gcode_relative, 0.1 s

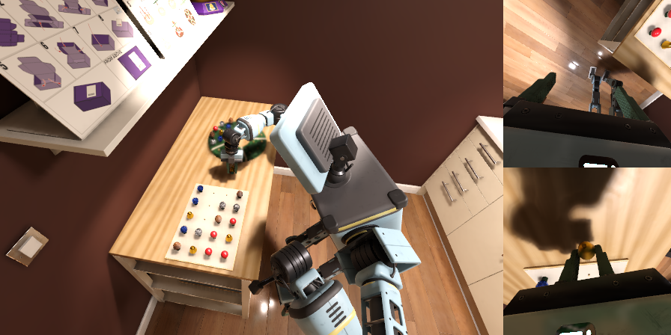R 426 -400 879, 4 21 -98, -98 20 0, 29. L 364 278 1104, 1 0 -100, 0 -100 0, 110. Base. Camera 499 458 1837, -14 -66 -73, -98 18 3

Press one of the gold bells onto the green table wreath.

T1 G91 G1 X1.9 Y-1.7 Z0.1 A-2.8 B0.5 C3.1 S0.0
